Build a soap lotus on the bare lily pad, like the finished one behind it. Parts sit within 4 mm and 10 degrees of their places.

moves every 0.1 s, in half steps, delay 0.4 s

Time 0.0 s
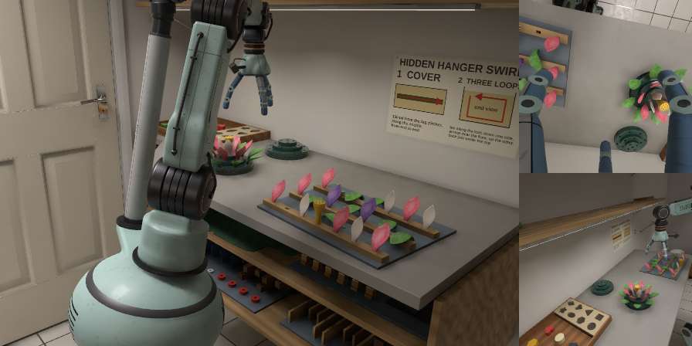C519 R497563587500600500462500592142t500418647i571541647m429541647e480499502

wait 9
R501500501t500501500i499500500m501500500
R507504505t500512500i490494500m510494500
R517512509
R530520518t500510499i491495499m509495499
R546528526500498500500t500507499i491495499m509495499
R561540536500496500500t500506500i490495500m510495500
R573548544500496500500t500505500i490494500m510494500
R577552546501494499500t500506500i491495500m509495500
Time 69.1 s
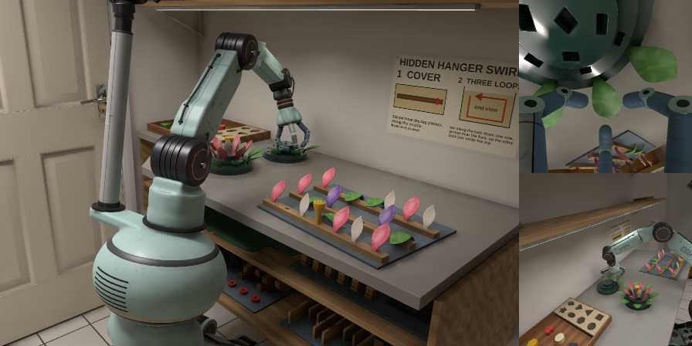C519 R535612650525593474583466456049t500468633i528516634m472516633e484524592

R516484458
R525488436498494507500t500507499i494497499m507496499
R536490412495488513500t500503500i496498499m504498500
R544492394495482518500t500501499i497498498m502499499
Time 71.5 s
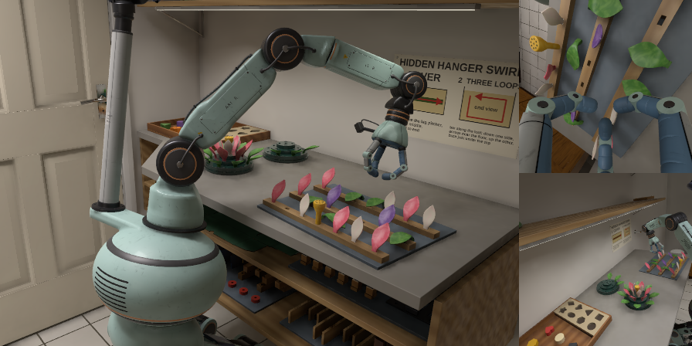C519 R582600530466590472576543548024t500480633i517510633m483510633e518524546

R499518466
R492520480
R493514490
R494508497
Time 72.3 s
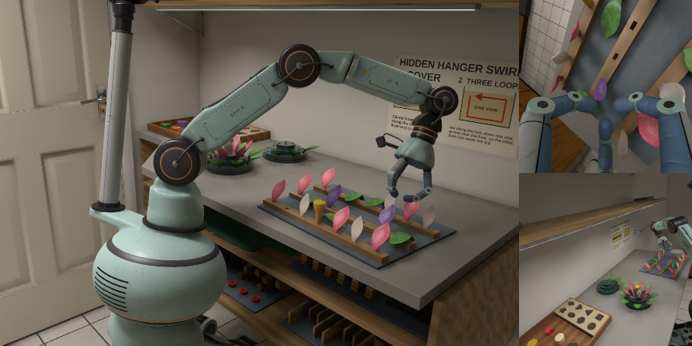C519 R586605510463588471570547553024t500480633i517510633m483510633e525530537

R497506497500498500500
R493518493
R488526487501498499500
R484530485
R485526487
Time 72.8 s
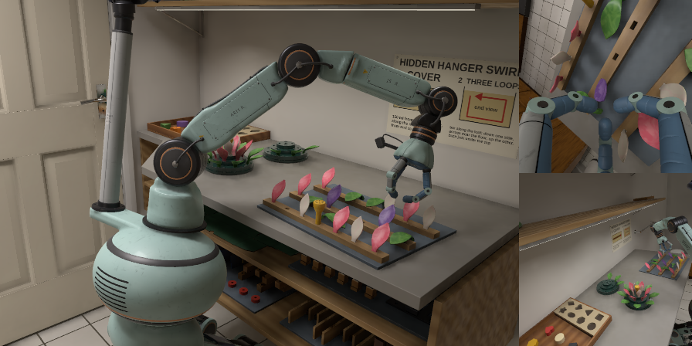C519 R586605510463588471570547553024t500480633i517510633m483510633e525529537

R488520490
R492514494
R494508497
R497504497
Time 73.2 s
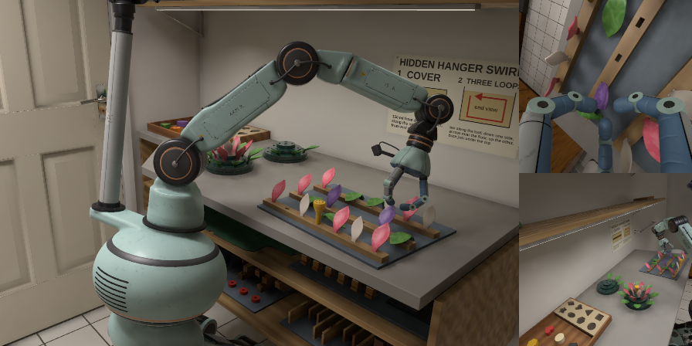C519 R583610508464589471570546555024t500480633i517510633m483510633e524528536

hold
hold
Rt500506500i496497500m505497500
hold
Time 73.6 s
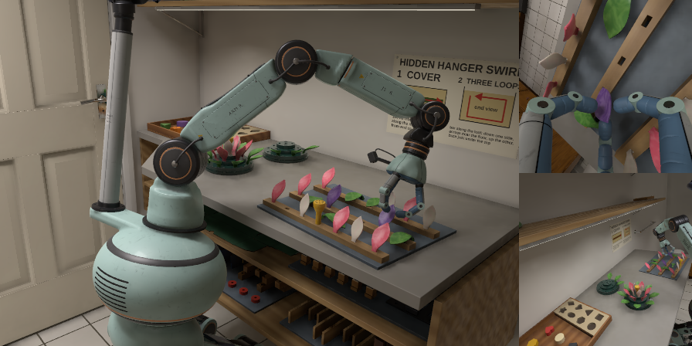C519 R581613506464589471570546555024t500480633i517510633m483510633e523527536

Rt500505500i496497500m505497500
Rt500504500i495498500m505497500
Rt500504500i495498500m505497500
Rt500505500i495498500m505497500
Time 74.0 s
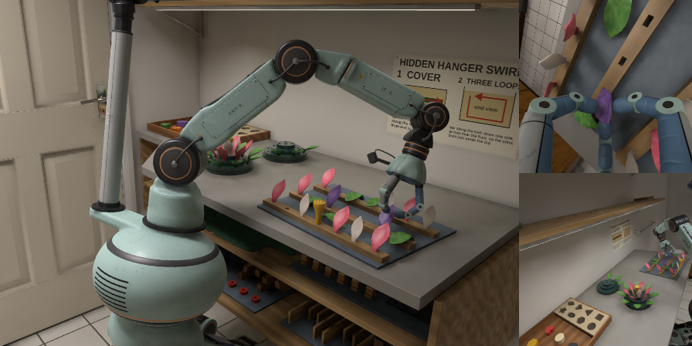C519 R581613506464589471570546555019t500483633i515509633m485508633e523527536

Rt500502500i495497500m505497500
Rt500501499i499499499m502499498
Rt500503497i497497496m504497495
Rt500505496i496497495m505496494
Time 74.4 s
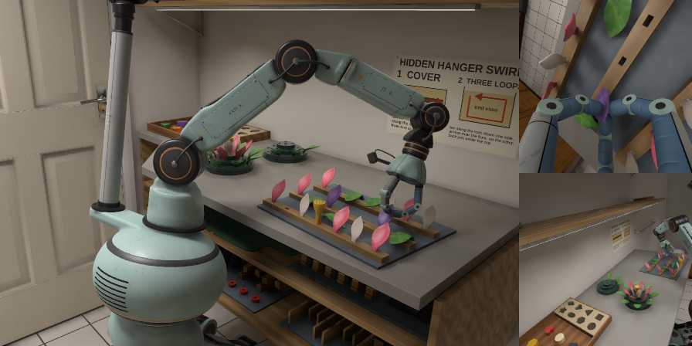C519 R581613506464589471570546555007t500489633i510506633m491505633e523527536

hold
R501498501m504496497
R501494501
R501486501i497496497m503495497
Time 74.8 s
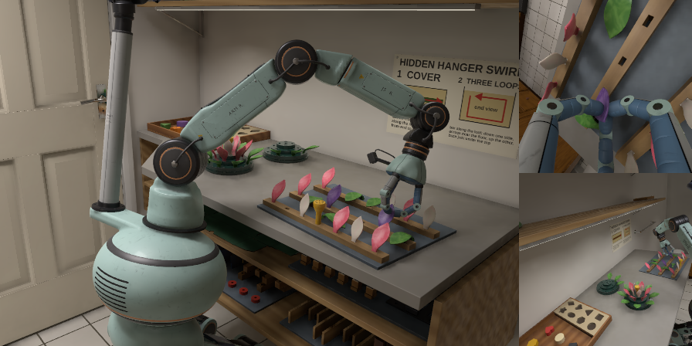C519 R581613506464589471570546555004t500489633i508506632m493505632e523527536

R500480500
R500476500
R501476501
R501486501
